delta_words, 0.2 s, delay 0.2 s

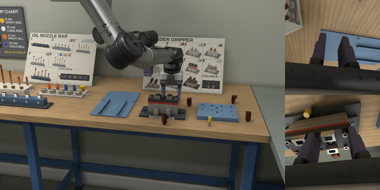R 125 482 1277, 1 100 0, 98 -1 -19, 56. L 28 448 1487, 0 100 0, -19 0 -98, 26. Base. Camera 573, 0 36 93, 100 0 0

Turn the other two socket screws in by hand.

R left 11 down 1 near 45 tipleft 1 close 2 L left 2 down 1 near 1 tipaway 0 B500500500
